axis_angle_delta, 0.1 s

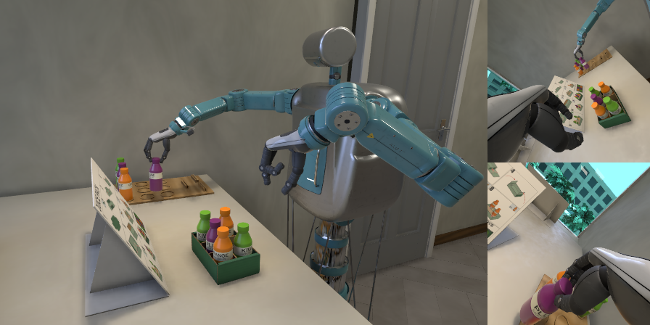R 595 -390 1036, 21 -2 -98, 97 -6 21, 24, tips 15 24 124, 22 64 126, 4 62 125. L 431 377 1171, 10 -17 -98, -49 85 -20, 17, tips 15 -24 124, 15 -70 125, 6 -43 74. Base. Camera 738 991 1408, -34 -90 -27, -94 35 2

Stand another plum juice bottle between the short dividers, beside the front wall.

right position: -1.6 5.5 1.3; rotation: 0.08 0.10 0.99 5.5; gripper: 1.0; thumb: 0.2 1.9 -0.5; index: -0.1 -1.3 -0.4; middle: 0.0 -0.5 -0.2
left position: 0.0 0.0 0.0; thumb: 0.0 0.0 0.0; index: 0.0 0.0 0.0; middle: 0.0 0.0 0.0
base: 0.0 0.0 0.0
